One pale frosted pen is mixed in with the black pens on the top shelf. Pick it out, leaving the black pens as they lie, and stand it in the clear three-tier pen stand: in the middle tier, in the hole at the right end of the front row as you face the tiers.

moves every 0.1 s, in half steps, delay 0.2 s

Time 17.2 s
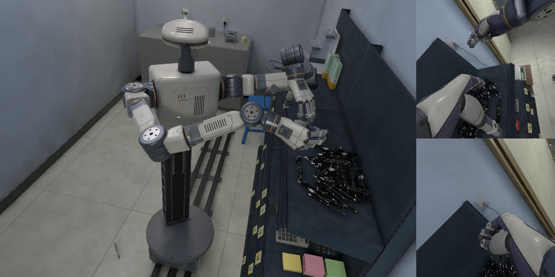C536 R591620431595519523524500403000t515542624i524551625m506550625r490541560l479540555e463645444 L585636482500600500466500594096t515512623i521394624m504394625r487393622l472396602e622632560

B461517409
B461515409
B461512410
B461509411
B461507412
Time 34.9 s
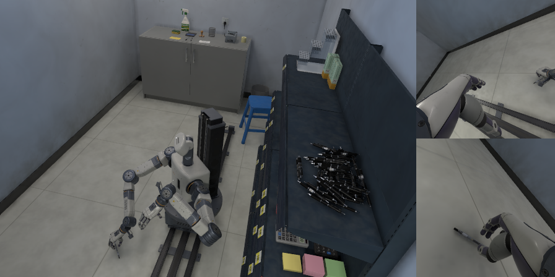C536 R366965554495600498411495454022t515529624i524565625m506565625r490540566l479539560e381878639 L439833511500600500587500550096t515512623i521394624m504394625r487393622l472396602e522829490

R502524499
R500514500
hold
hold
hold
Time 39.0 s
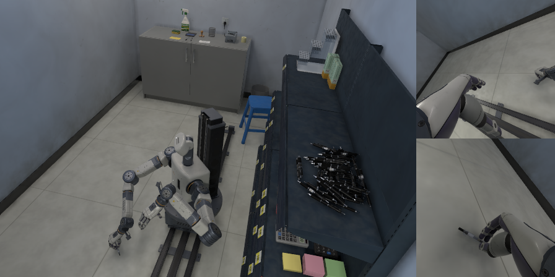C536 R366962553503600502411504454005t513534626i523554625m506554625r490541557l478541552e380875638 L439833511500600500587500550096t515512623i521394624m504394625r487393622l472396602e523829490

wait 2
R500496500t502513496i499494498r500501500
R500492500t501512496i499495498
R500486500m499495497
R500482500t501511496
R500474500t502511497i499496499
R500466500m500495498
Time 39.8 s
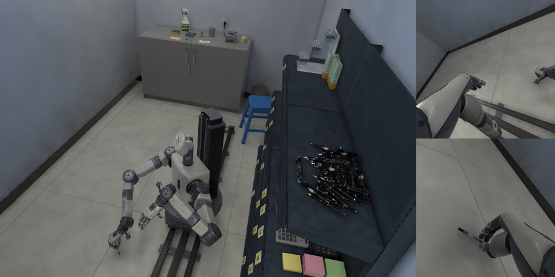C536 R366960553503600502411504454005t513534625i523554625m506554625r490543556l478541551e380874638 L439833511500600500587500550096t515512623i521394624m504394625r487393622l472396602e523829490

R500458500
R500452500
R500450500
R500452500t501510497
R500458500r500500501l500500501
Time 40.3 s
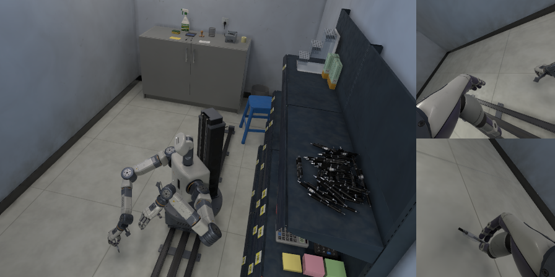C536 R366951553503600502411504454005t513534625i523554626m506555625r490543556l478541551e377869640 L439833511500600500587500550096t515512623i521394624m504394625r487393622l472396602e523829490

R500464500
R500476500
R500486500
hold
hold
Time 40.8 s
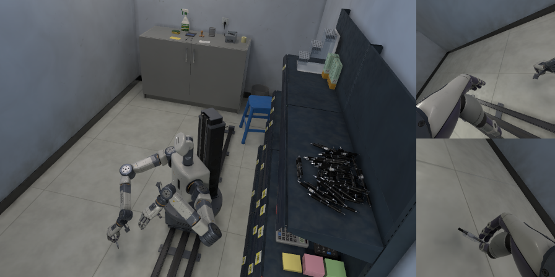C536 R366941553503600502411504454005t513534625i523554626m506555625r490543557l478541552e375864641 L439833511500600500587500550096t515512623i521394624m504394625r487393622l472396602e523829490

hold
R500498500 L500498500
R500494500e501490497 L500494500e500494500
R500488500e501484497 L500488500e501486502
R499480498e501478497 L500480500e502478499
R500474500e499474498 L500474500e500474500
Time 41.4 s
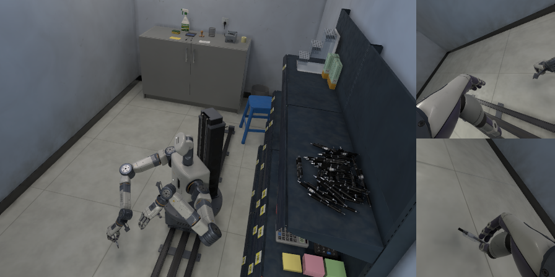C536 R366940553503600502411504454005t513534625i523554626m506555625r490543557l478541552e374863641 L439832511500600500587500550096t515512623i521394624m504394625r487393622l472396602e522829490

R500464500e500466500 L500466500e500466500
R500460500e500460500 L500460500e500460500
R500452500e500454500 L500452500e500454500
R500448500e500450500 L500448500e497452499
R500442500e498446501 L500442500e496448500
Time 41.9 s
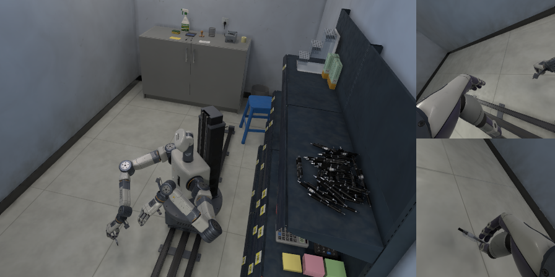C536 R366932553503600502411504454005t513534625i523554626m506555625r490543557l478541552e374855641 L439824511500600500587500550096t515512623i521394624m504394625r487393622l472396602e522821490

R500444500e498446501 L500444500e496448500
R500450500e500450500 L500450500e498452501
R500452500e500452500 L500452500e500452500
R500452500e500452500 L500452500e500450500
R500452500e500452500 L501452502e500452500
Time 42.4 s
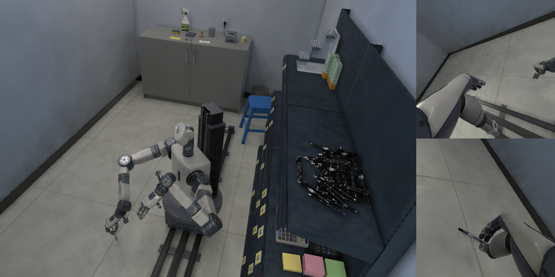C536 R366917553503600502411504454005t513534625i523554626m506555625r490543557l478541552e374840641 L439810511500600500587500550096t515512623i521394624m504394625r487393622l472396602e522807490

R500454500e500454500 L500454500e500454500
R500452500e500454500 L500452500e500454500
R500454500e500454500 L500454500e500454500
R500454500e500452500 L500454500e500454500
R500456500e501454497 L500456500e502454499
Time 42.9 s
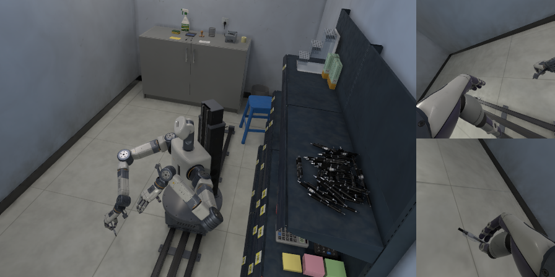C536 R366906553503600502411504454005t513534625i523554626m506555625r490543557l478541552e374830641 L439799511500600500587500550096t515512623i521394624m504394625r487393622l472396602e522797490

R500452500e500452500 L500452500e502452499
R500450500e500452500 L500452500e500450500
R500452500e500452500 L500452500e500450500
R500452500e500452500 L500452500e500452500
R500456500e499454498 L500454500e500454500
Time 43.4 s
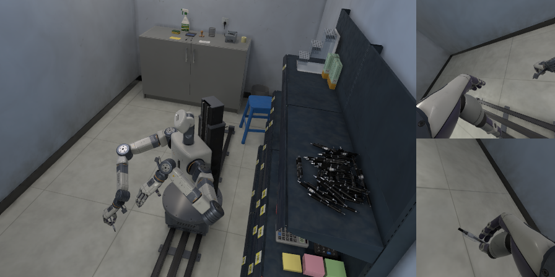C536 R366893553503600502411504454005t513534625i523554626m506555625r490543557l478541552e374816641 L439786511500600500587500550096t515512623i521394624m504394625r487393622l472396602e522783490

R500454500e500456500 L500454500e500456500
R500452500e500454500 L500454500e500454500
R500454500e500454500 L500454500e500452500
R500456500e501454497 L500456500e502454499
R500456500e502454499 L500456500e500454500
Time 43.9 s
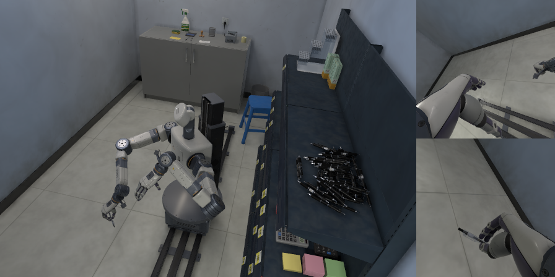C536 R366883553503600502411504454005t513534625i523554626m506555625r490543557l478541552e374807641 L439775511500600500587500550096t515512623i521394624m504394625r487393622l472396602e522774490

R500448500e500450500 L500450500e498450501
R500452500e500452500 L500452500e500452500
R500452500e500452500 L500452500e500452500
R500452500e500452500 L500452500e500452500
R500452500e500452500 L500452500e500452500
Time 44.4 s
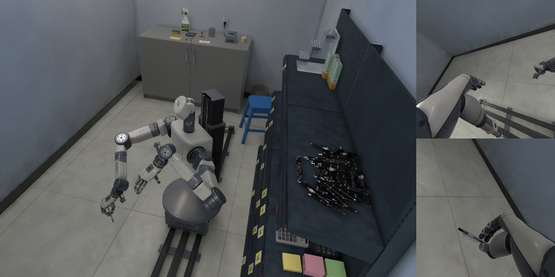C536 R366870553503600502411504454005t513534625i523554626m506555625r490543557l478541552e374793641 L439763511500600500587500550096t515512623i521394624m504394625r487393622l472396602e522759490

R500452500e500452500 L500452500e500452500
R500452500e500452500 L500452500e500452500
R500452500e500452500 L500452500e500452500
R500452500e500452500 L500452500e500452500
R500452500e500452500 L500452500e500452500
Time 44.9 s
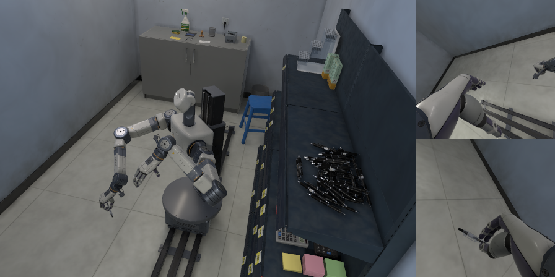C536 R366859553503600502411504454005t513534625i523554626m506555625r490543557l478541552e374783641 L439752511500600500587500550096t515512623i521394624m504394625r487393622l472396602e522750490

R500452500e500452500 L500452500e500452500
R500452500e500452500 L500452500e500452500
R500456500e501454497 L500456500e503454501
R500462500e501460497 L500462500e504458500
R500470500e503466497 L500470500e506464500
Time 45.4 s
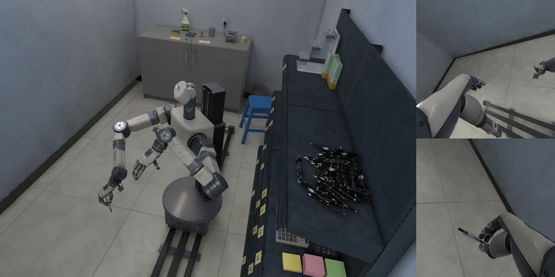C536 R366847553503600502411504454005t513534625i523554626m506555625r490543557l478541552e374771641 L439740511500600500587500550096t515512623i521394624m504394625r487393622l472396602e522738490

R500478500e502474499 L500478500e504472500
R500484500e502482499 L500484500e503484501
R500492500 Le500492500
hold
hold
